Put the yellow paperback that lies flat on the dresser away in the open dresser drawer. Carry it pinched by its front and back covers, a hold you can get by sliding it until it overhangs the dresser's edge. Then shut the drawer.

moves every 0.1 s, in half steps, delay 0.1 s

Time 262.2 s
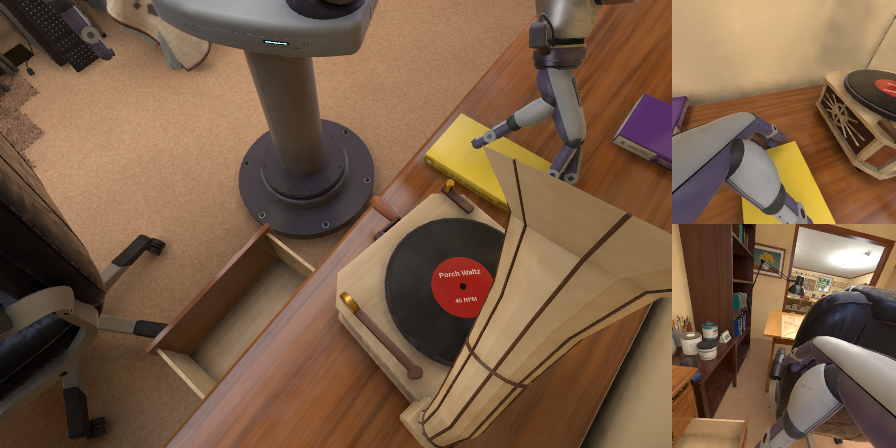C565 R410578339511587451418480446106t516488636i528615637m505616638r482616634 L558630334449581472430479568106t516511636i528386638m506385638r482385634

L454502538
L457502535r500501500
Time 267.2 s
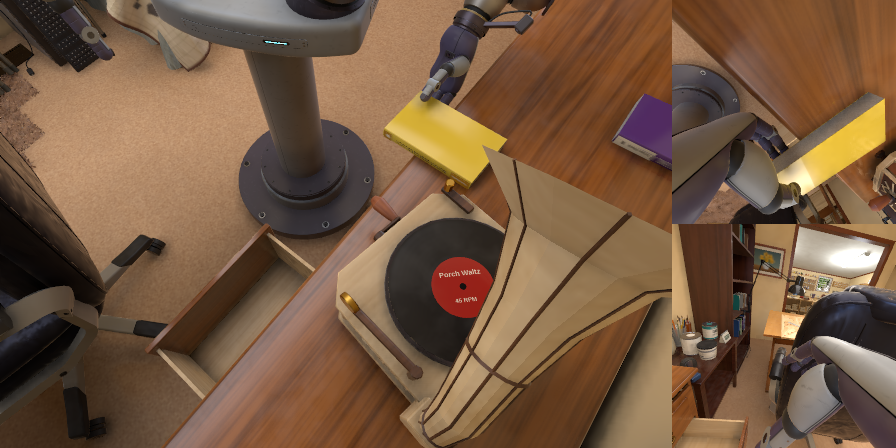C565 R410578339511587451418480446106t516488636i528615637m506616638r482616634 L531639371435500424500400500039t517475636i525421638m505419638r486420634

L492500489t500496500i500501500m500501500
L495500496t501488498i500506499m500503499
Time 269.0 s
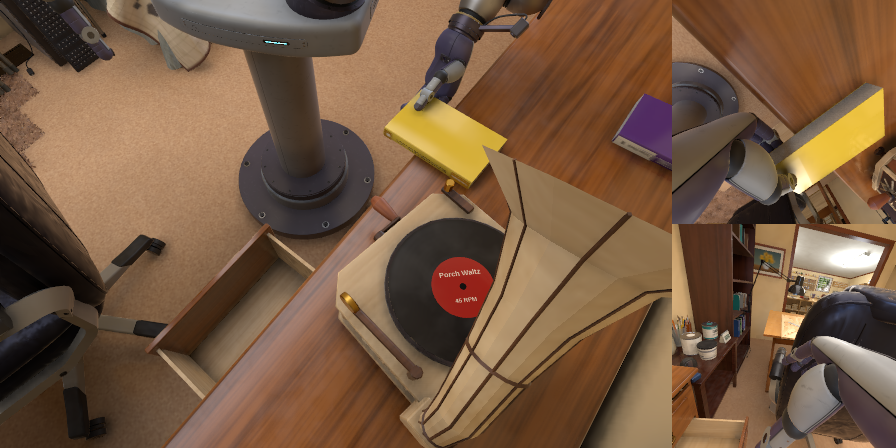C565 R410578339511587451418480446106t516488636i528615637m505616638r482616634 L529638370435500424500400500016t517462636i524430638m505430638r487436633

L490462507
L489460508
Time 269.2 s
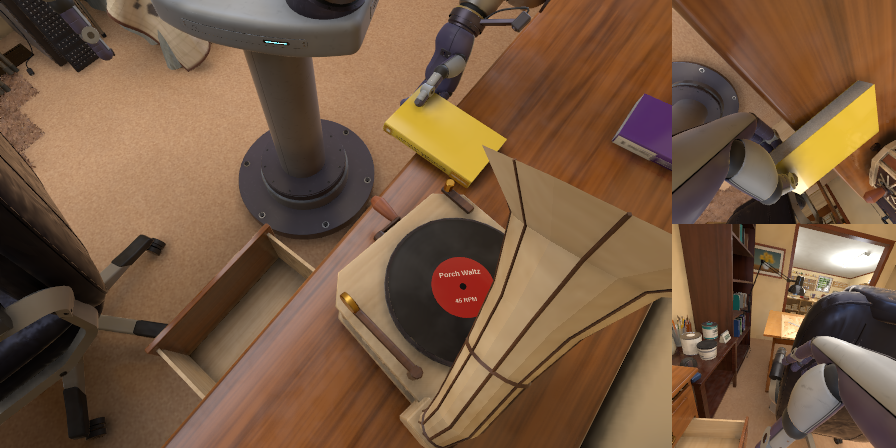C565 R410578339511587451418480446106t516488636i528615637m505616638r482616634 L529635370435500424500400500016t519462636i524430638m505431638r487437633

L489466508t500471487i498523491m500511495
L494480504
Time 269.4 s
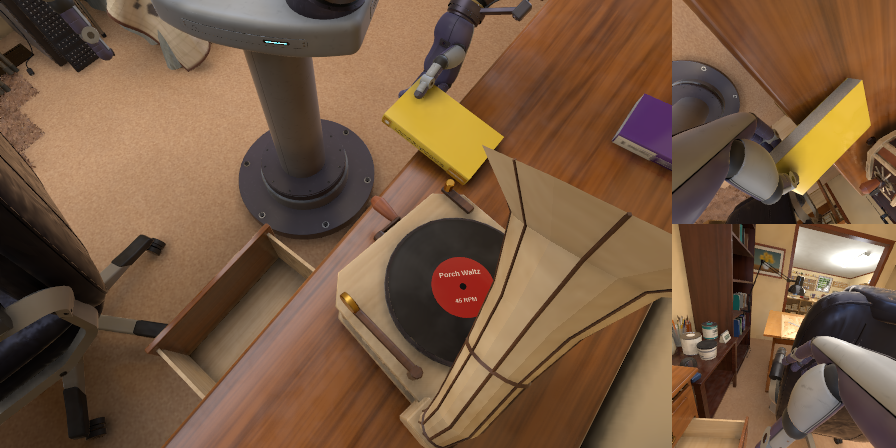C565 R410578339511587451418480446106t516488636i528615637m506616638r482616634 L527630371435501424500400499015t521462636i524429638m505432638r487437633

hold
L500500500t497471487
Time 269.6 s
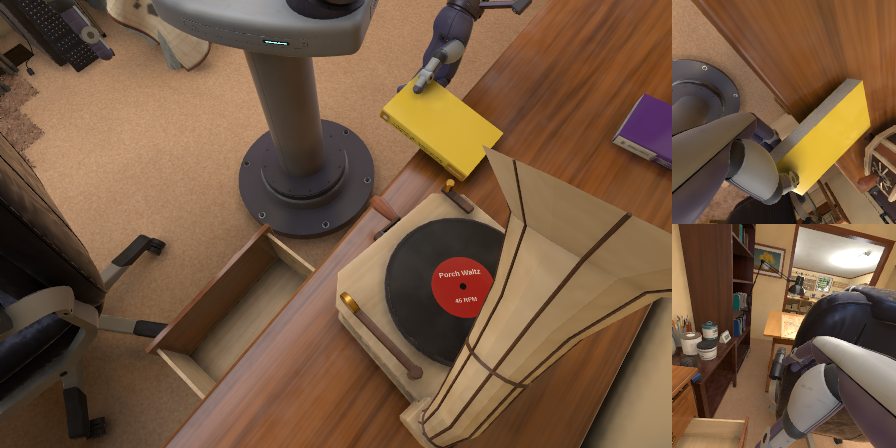C565 R410578339511587451418480446106t516488636i528615637m505616638r482616634 L527629371435500424500400499015t521462636i524429638m506432638r487437633

hold
L497498501498502499500
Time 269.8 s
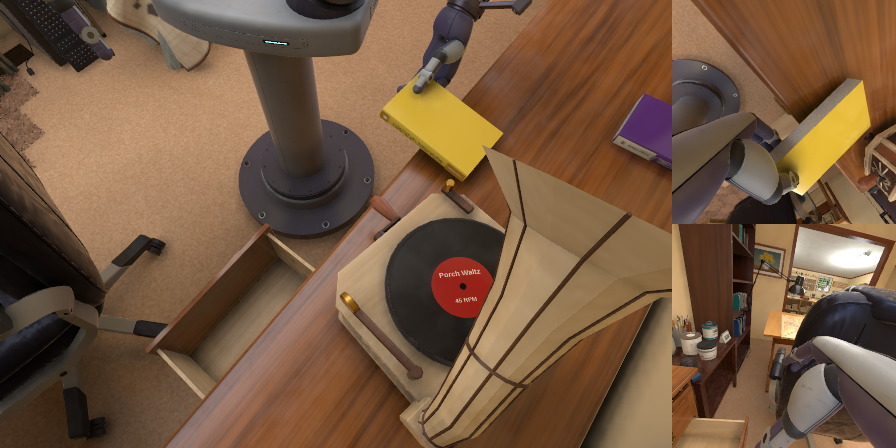C565 R410578339511587451418480446106t516488636i528615637m505616638r482616634 L527629371435500424500400500015t520462636i524429638m506432638r487437633

L485496499498508499500
L468492498498516499500
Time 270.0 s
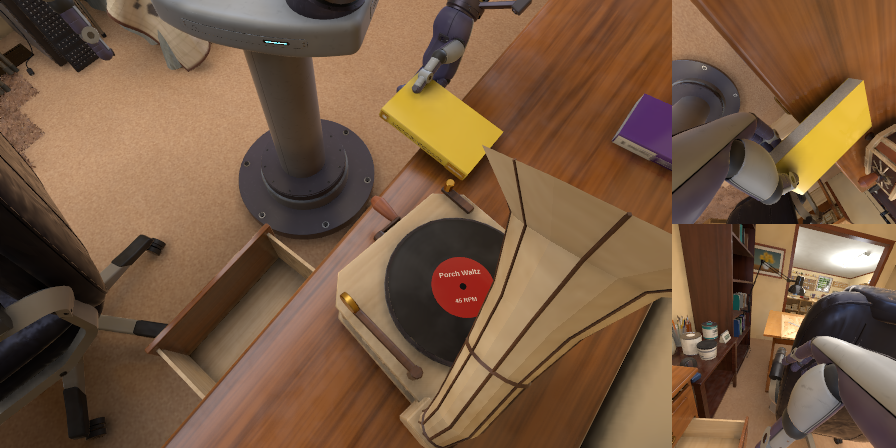C565 R410578339511587451418480446106t516488636i528615637m505616638r482616634 L525629371433500426500400500015t520462636i524429638m505432638r487437633

L450490499498524499500
L435488496498532499500t496471487
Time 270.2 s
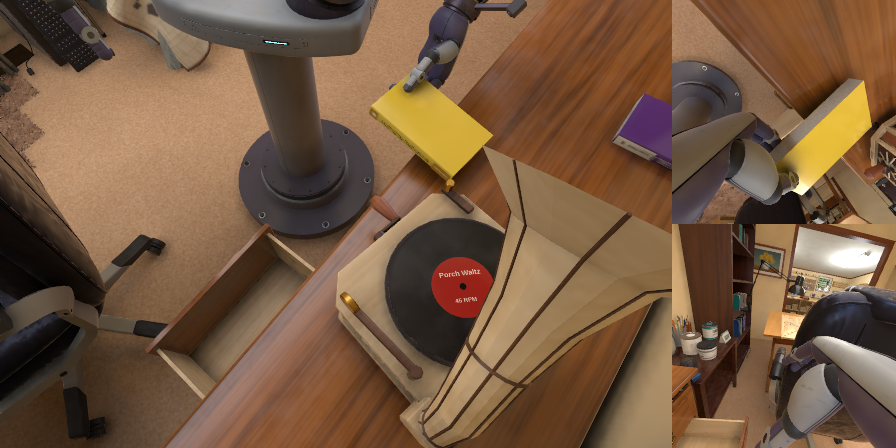C565 R410578339511587451418480446106t516488636i528615637m506616638r482616634 L520628372426500432500400500015t520462636i524429638m506432638r487437633

L426486492496534498500
L420486487496534498500
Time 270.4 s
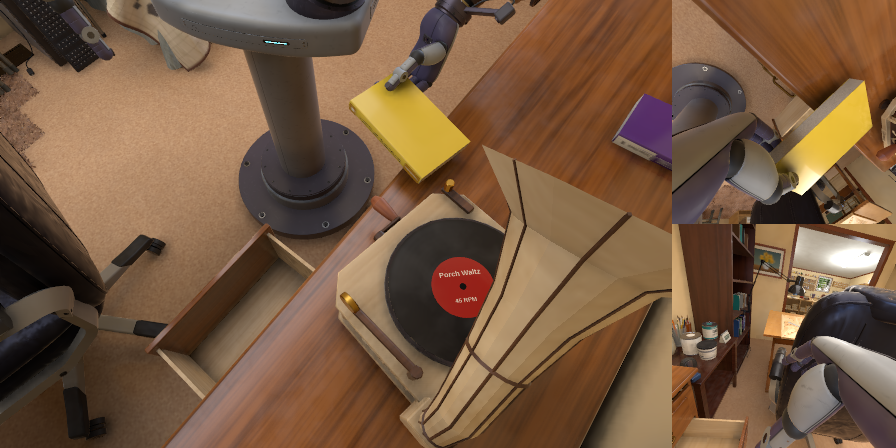C565 R410578339511587451418480446106t516488636i528615637m505616638r482616634 L511626371418500443500400501016t519462636i524429638m506431638r487437633

L414490480499532497500
L412492472500530496500
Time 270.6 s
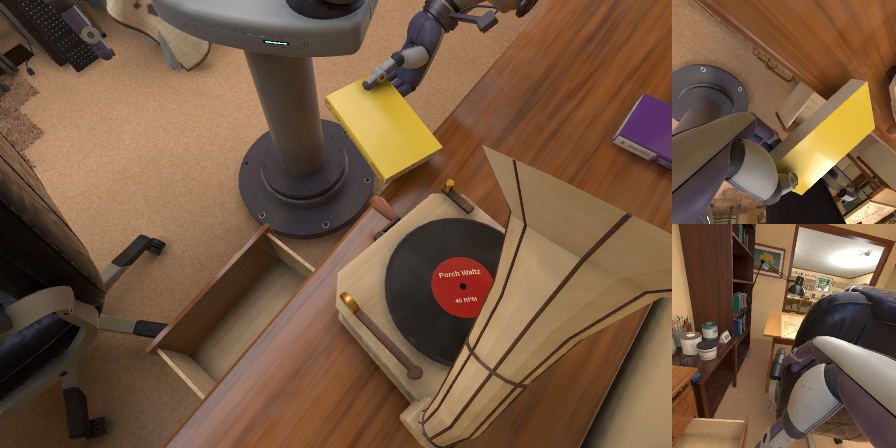C565 R410578339511587451418480446106t516488636i528615637m505616638r482616634 L502625370412500453499400501016t519462636i524429638m505431638r487437633

L410498467502524492500
L408506461502518490500
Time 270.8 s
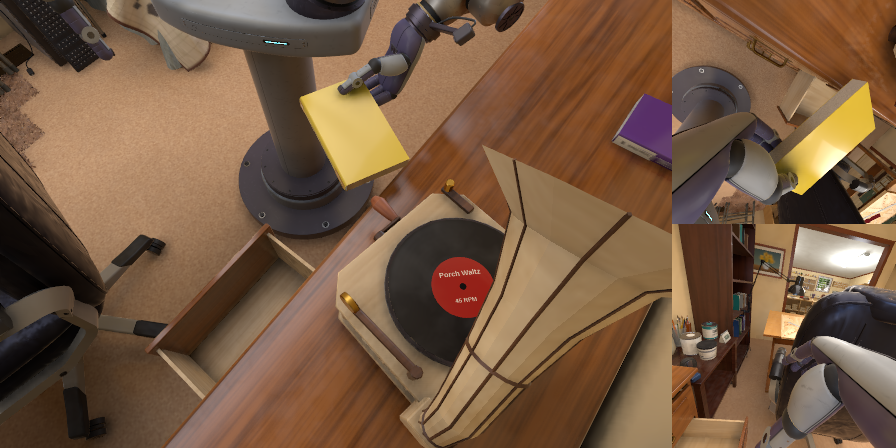C565 R410578339511587451418480446106t516488636i528615637m505616638r482616634 L491625366408503462496400501016t519462636i524429638m505431638r487437633

L414514457507512490500t497472488
L418522453510508487500
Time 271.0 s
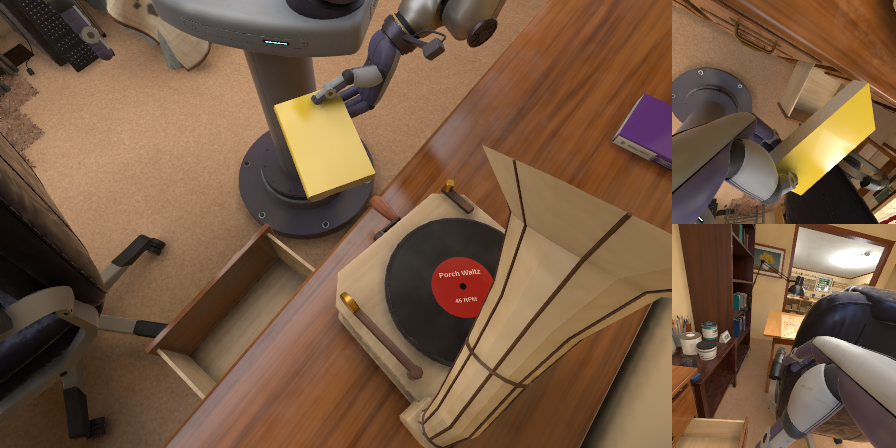C565 R410578339511587451418480446106t516488636i528615637m505616638r482616634 L481627362406508467492400498016t519462636i524429638m506431638r487437633

L419532451511502485500
L426538450511498485500
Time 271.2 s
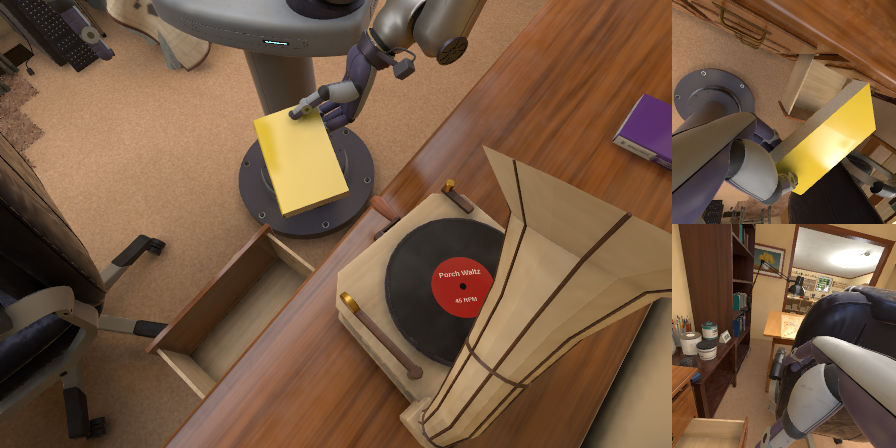C565 R410578339511587451418480446106t516488636i528615637m505616638r482616634 L472631357406514469487401494016t518462636i524429638m505431638r487437633

L430544447512494484500
L433546449513492482500
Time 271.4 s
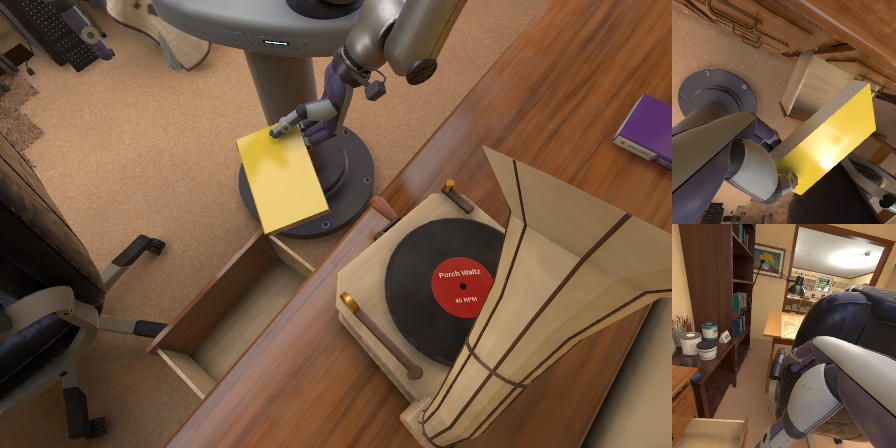C565 R410578339511587451418480446106t516488636i528615637m506616638r482616634 L464636351407521469481402489016t518462636i524429638m505431638r487437633

L434552447513490482500
L437554446513488482500t496472488
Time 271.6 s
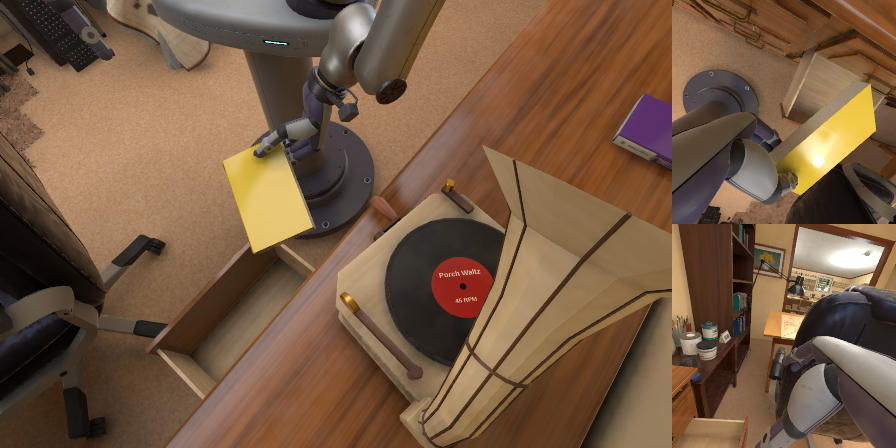C565 R410578339511587451418480446106t516488636i528615637m506616638r482616634 L459640347409528468476404485016t518462636i524429638m505431638r487437633

L439556447511486481500
L444554450511486481500
